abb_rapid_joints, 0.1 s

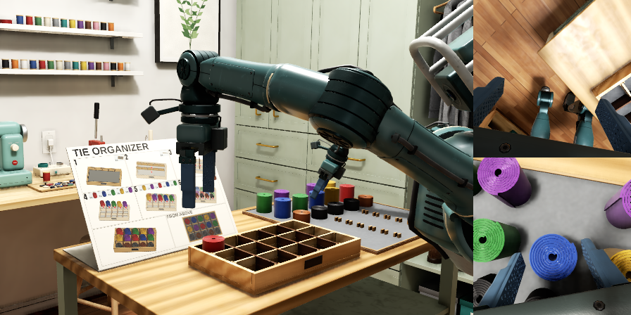R joints 68 101 -72 80 -81 62 -10, 378 -676 61, 42 -8 -90, -19 -98 0, 68. L joints 125 27 -112 69 -60 97 -142, 533 183 242, 0 0 -100, 0 -100 0, 110. Torso joints 270. Base. Camera 289 1025 443, 21 -97 -16, -98 -21 2
T_ROB_R: MoveAbsJ [68.2,100.6,-72.5,80.2,-81.4,61.9,-10.1], vmax, fine, tool0;
T_ROB_R: g_MoveTo 68.3;
T_ROB_L: MoveAbsJ [124.9,26.6,-111.8,68.6,-59.7,97.1,-142.0], vmax, fine, tool0;
T_ROB_L: g_MoveTo 110.0;
Set_torso [269.6];
Set_base [0.0,0.0,0.0];

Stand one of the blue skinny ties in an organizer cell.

T_ROB_R: MoveAbsJ [68.3,100.6,-72.4,80.2,-81.4,62.1,-10.0], vmax, fine, tool0;
T_ROB_R: g_MoveTo 46.3;
Set_base [-0.3,0.0,0.0];
